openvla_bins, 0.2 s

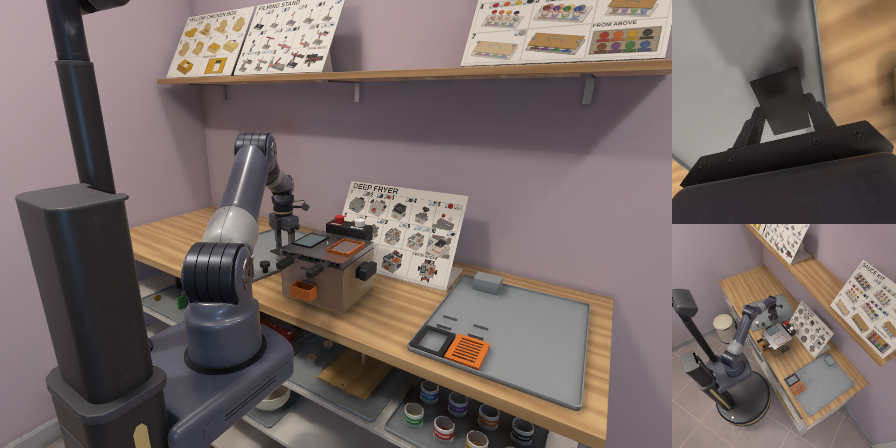R -180 82 1399, 1 95 31, 73 21 -66, 59. Base. Camera 563, 0 -95 -31

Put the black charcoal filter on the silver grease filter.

128 92 116 128 128 128 113 128 128 128
